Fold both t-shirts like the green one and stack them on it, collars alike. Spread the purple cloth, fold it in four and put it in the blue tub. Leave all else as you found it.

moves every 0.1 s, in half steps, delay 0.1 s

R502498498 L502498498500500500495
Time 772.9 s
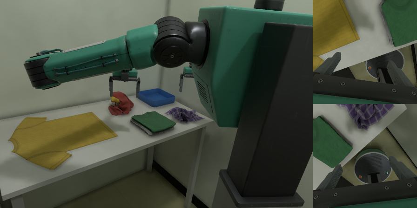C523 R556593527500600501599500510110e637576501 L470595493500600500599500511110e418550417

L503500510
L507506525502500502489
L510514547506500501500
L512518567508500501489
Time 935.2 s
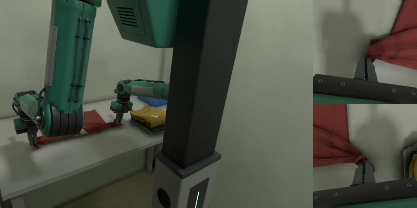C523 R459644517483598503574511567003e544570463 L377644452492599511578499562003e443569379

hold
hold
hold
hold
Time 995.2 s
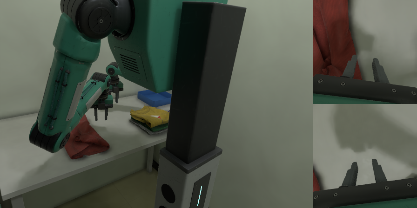C523 R444633562499600509586496551034e538578542 L440632498496599515596500528036e424597401

hold
R496494499500494500503 L488496501500504500500
R490488499502486502506 L477490507500508500503
R484484500502478502500 L463488511500512500500
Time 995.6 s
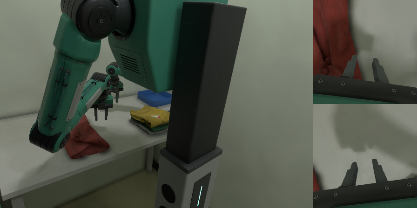C523 R444633562498600509584496554040e537577543 L439632499496599515597500526036e422596402

R480484498502470502500 L453486514500516500503
R475484497502466504500 L448486517500520500500
R473484495500464504505 L444488519502522500503
R471484495500464504500 L444490517502522500500
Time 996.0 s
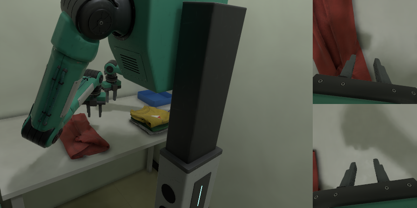C523 R439630562494599510570497571045e535575545 L428629502498599516599500513045e414592404

R471488494502464504503 L446490517500522500500
R470492490500464504500 L448492517500522500500
R470490490500464504500 L448494517502522500504
R472494487500464504500 L450496516502524502500
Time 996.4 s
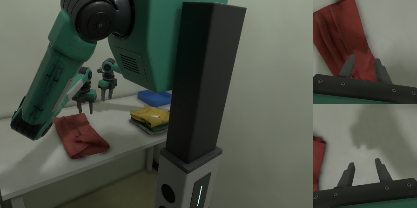C523 R433628561490599509551498586048e532573546 L418628506501599516600500499045e408588406

R470494486499464504500 L450496516502524502500
R472496485499464504500 L454496516500524500500
R471496481499464504503 L454498516500524500500
R473498479499464504500 L454498516502524500500
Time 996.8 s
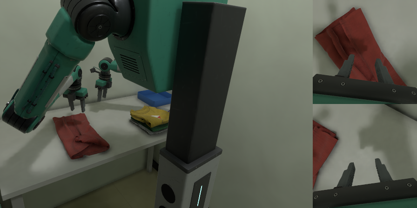C523 R426627558485599504523499597048e527571547 L405627510504599517598500479049e400582409

R471498479499464504500 L455500514502524500500
R473502477499466504500 L457502513502524500500
R471506473497466504500 L458506515502526498500
R469510474497464504500 L460510515502528498500
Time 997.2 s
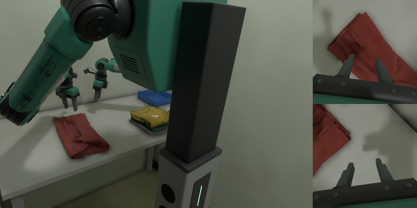C523 R420628554482598499499501600051e524569546 L396628513507598517593500463049e396579411

R467512474496464502500 L459512513502528498500
R466516470494464503500 L461516513500526496500
R466518470494464503500 L461520513499528494500
R464522470496464502500 L464522515501528494500
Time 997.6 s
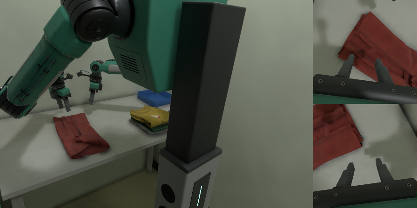C523 R412631548481598491472504596051e516568544 L387631516513598515583497445049e393575416

R462522468496464502500 L464522515501528496500
R464524468494466501500 L467522512500528496500
R468522470494470501500 L471522510499526494500
R473518475496476500500 L479518507500522496500
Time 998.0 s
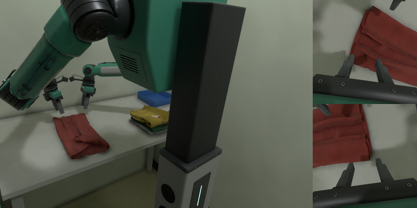C523 R403637541485597481445507583051e502566536 L378637520522597511567493426049e392570426

R482514482498482500500 L485512506500516498500
R493506491 L494506503
hold
hold
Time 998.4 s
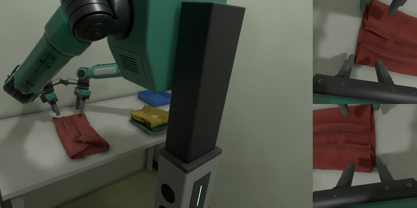C523 R399640538487597478437509577051e496564532 L375640521525597508560491420049e392569430

hold
hold
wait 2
R506496499 L504496501
hold
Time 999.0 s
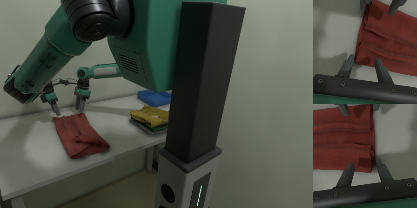C523 R399640538487597478437509577051e497564533 L375640521524597508560492421049e392569430

R504498500
hold
hold
Le509504511
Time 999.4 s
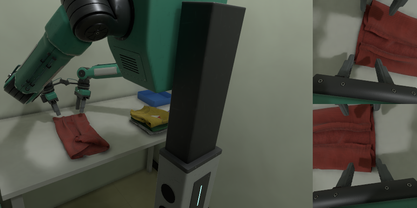C523 R400640538487597478437509577051e497564533 L375640521524597508560492421049e392569430

Le524516513
Le534524516
Le538524517
Le539524521
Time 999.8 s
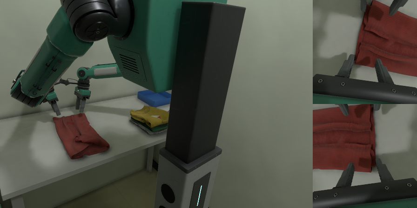C523 R400640538487597478437509577051e497564533 L375640521525597508560492421049e396572431

Le539522523
L502496500e539518525
Le537514526
hold
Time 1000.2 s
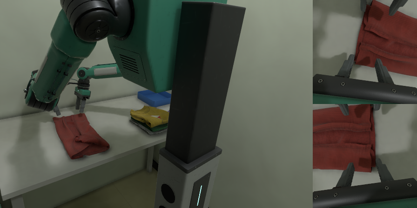C523 R400640538487597478437509577051e497564533 L375639521525597509560492421049e407578435

hold
L500498498
hold
L502498498
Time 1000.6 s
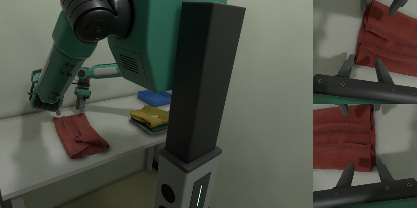C523 R400640538487597478437509577051e497564533 L375640521524597508560492421049e408579435

hold
R502504502 L500504498
R502512504500498500500 L498512498
R501514506 L498514498
R501514506 L498514500
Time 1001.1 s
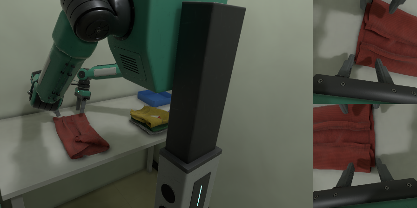C523 R400642539487597478436509577051e496564532 L375642521524597508560492421049e407579435

R500512504500500502500 L500514498
R502512504 L500512498
R502508504 L500508498
hold
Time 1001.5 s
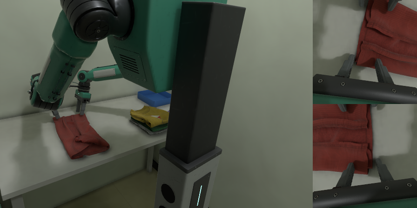C523 R399645540486597478436508577051e494564530 L374645521525597508560492421049e408578436

hold
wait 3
R504500498 L504500500
R504502498 L504502500
R502502498 L504504500
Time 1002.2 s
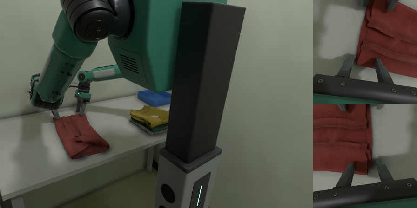C523 R399646540486597478436508577051e494564530 L374645521524597508560492421049e408578436

R502502498 L504504500
R501502496 L504504500
R504504498 L504504500
R504504498 L504502500
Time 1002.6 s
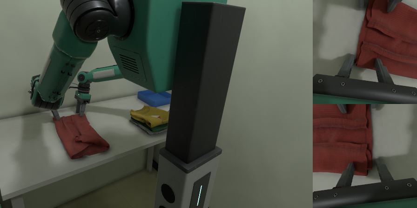C523 R399647540486597478436508577051e493564529 L374647521524597508560492421049e408578437

R502502498 L504502500
R502502498 L504504500
R502502498 L504504500
R504504498 L504504500
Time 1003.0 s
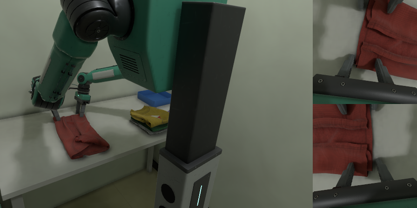C523 R399648540486597478436508577051e492564528 L375648521524597508560492421049e408578437

R504502498 L504504500
R504502498 L504504500
R504504498500500500494 L504504500500500500495
R503502496 L504504500
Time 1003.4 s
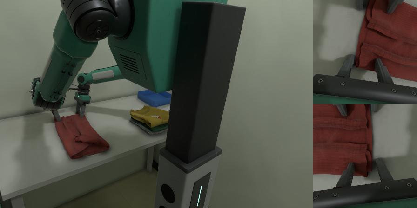C523 R399648539486597479436508577051e491564527 L375649521524597508560492421049e409578438

R507502493498500498494 L506502497500500502495
R507502491 L507502495
R509502491498500500494 L505502493500500500494
R509502489 L505502493
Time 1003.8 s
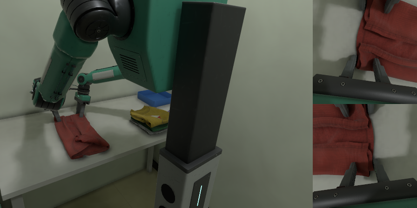C523 R399649539486597479436508577035e492564528 L376650521524597508560492420034e409579437

R509502491500500498494 L505504493500500500495
L507504493
R507502493498500500495 L505504493500500500495
R507502493 L505504493
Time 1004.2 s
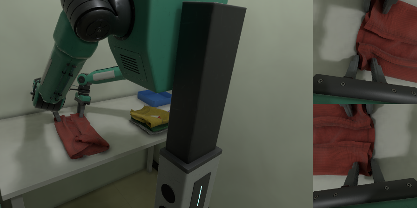C523 R399649538487597478436508577023e493565528 L376650520524597508560492421024e409579436

R507502495500500500495 L505504493500500500494
R507502495 L507504493
R507504495500500500495 L505504493500500500495
R507504495 L505504493
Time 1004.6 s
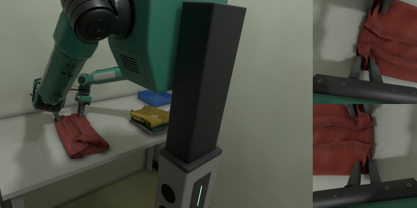C523 R400649537486597478436508577018e494566528 L377650519524597508560492421018e410580435

R507504495500500500493 L505504493500500500493
R509502493500500500493 L509504489500500500493
R511504491 L508504487
hold
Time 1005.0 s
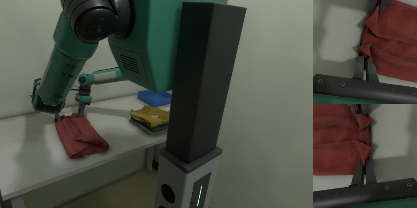C523 R401648536486597478436508577006e496567529 L378650518524597508560492420006e410581434

hold
L503506496
hold
L503504496
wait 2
R507492495 L503492494
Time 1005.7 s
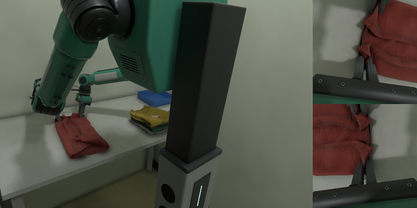C523 R401648535486596478436508577006e497568529 L378649518524597508560492420006e410582433

R509476493502502500500 L505478491500500500500
R511460489504504501500 L509460489502502502490
R512446484506504501500 L512446486504502503500
R516440480506504501500 L514438482504502503500
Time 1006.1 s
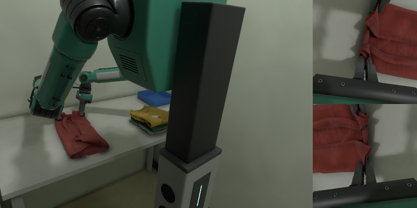C523 R403643534485597480438506578005e501569532 L379644516523597509559493420004e410583429

R517438476504506503500 L515438476504502503500
R520442469504506503500 L519440471504502503500
R524444465504504503500 L524442465504502503500
R527448460504504503500 L526446463506502503500
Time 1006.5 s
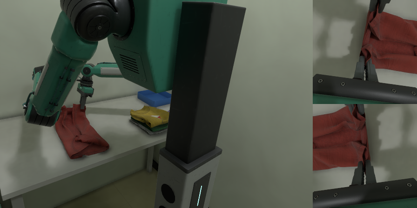C523 R407629527482597485441501581005e511571538 L383629510520597513558499419004e410587418

R529454458504504503500 L525454461506500503500
R529458456505504505500 L529458458506500503500
R531462454507504505500 L531462456504500503500
R532464452506504503500 L532464452504500503500e517514456
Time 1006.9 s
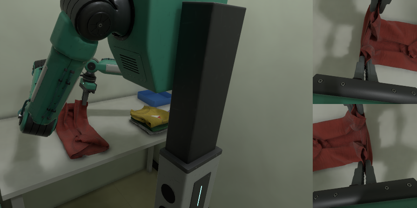C523 R413619518478597490444495583005e518573540 L389620501517597517558504419004e412590407

R534466447506502503500 L532466450506500503500
R536470445507502505500 L534470447506500503500
R538476445507502505500e516508500 L536476445507500505500
R536484447506502503500 L534484445507498505500
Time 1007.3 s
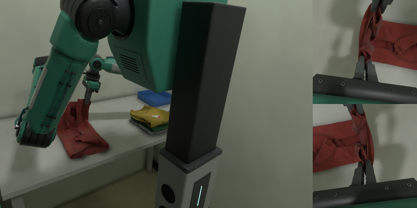C523 R420614507475597495446490583005e521574539 L395614491514597521558509419004e415593399

R534490447506502503500 L534492447506498503500
R536498445507502505500 L534500447506498503500
R536504445507502505500 L534504447507498505500e534508435
R536510445507502505500 L536510447509498505500
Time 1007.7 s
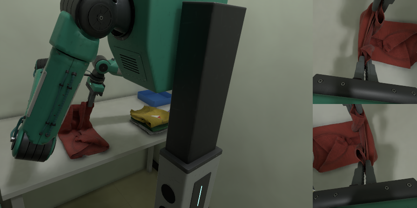C523 R427613496471596501447484583005e524577538 L402613480511596526559515421004e420595384

R536516445506502503500 L536516449509498505500
R534520449506502503500 L532520450507498505500
R531522454506502503500 L529522454507498505500
R526520463504502503500 L524520465e534494449
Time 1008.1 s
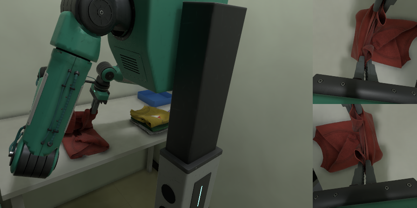C523 R434617485469595506449478583005e527582533 L409617469507594532559522423004e429595368

R519516473502502504500 L519516473502498502500e528496466
R511510489 L510510487502498502500
R506504497
R502498500
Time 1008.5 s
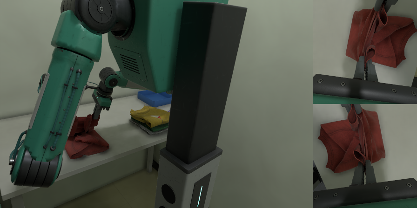C523 R437620480467594508451476583005e529585530 L412620464505594534560525424004e435593360

hold
hold
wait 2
R507502493502500502500 L507502493502500502500
R512508484504500503500 L512506484
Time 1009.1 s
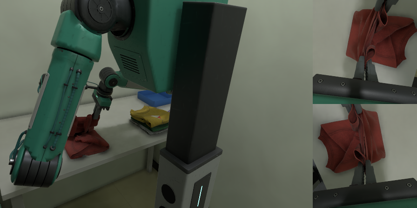C523 R437620480467594508451476583005e529585530 L412620464505594534560525424004e435593360

R517514476504502503500 L517512476504500503500
R520518469506502503500 L521518473507498505500
R522522467506502503500 L522524469507498505500
R522526469507502505500 L522526469506498503500
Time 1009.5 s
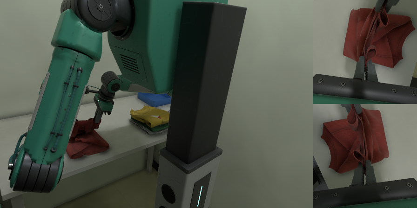C523 R441623474465593512452471583005e531588526 L416624459502593538560529425004e441590350

R523530471505500505500 L521528471504498503500e538486461
R521530471504500503500 L521530473504498503500e538486465
R521532473504502503500 L521532473504498503500e534484466
R519534473504502503500 L519536473504500503500e530484468
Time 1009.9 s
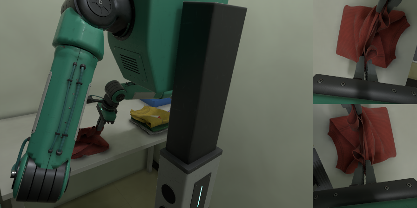C523 R445630468462591516454466582005e534591521 L420630453500591541560533427004e449587341

R517536476 L517536478504500503500
R514534480502500502500 L514532482502498504500
R512528486 L510528485
R511520491 L509520489
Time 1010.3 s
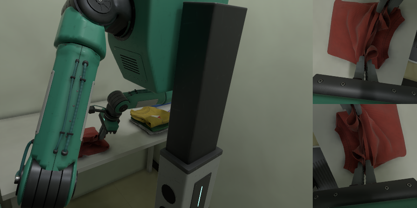C523 R447637464461590518455464582005e536593518 L423637449498590543560536428004e453585337

R505510495 L505510495
hold
L502498500502500500500
hold
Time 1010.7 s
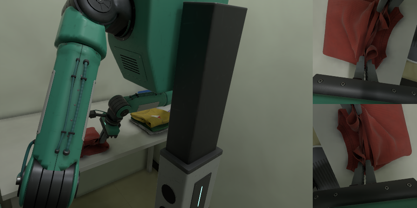C523 R448640463461590518455464581005e537594517 L424640448498590543560536428004e454584336

hold
hold
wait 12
Le530508510
Le557516521
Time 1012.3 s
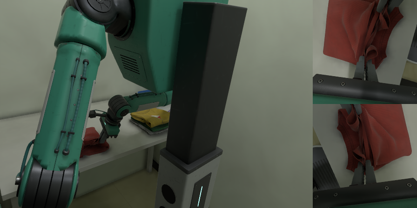C523 R448640463461590518455464581005e537594517 L424640447498590544560536428004e454584336

Le566518526
Le562516527
hold
Le515504508
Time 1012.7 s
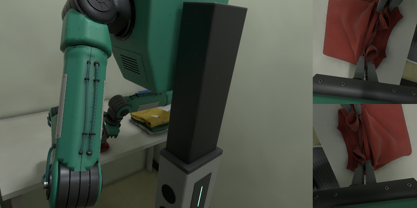C523 R448640463461590518455464581005e537594517 L424640447498590544560536428004e466587340

hold
hold
R504498500502500502500
hold
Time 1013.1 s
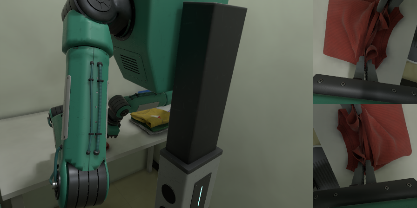C523 R448640463461590518455464581005e537594517 L424640447498590544560536428004e468588341

hold
hold
hold
R504500498498500498503 L504500498498500500510
R505500495494500497514 L507500495494502499515
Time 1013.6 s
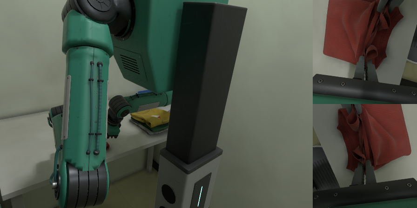C523 R449640463460590519455463581005e537594517 L424640447498590544560536428004e468588341

R509500493491500495500 L509500493491502495500
R511500493491498495513e501496508 L509500491491502493513
R511500493489496493500 L509500489489504493500
R511500495487496492513 L509500489489504493513
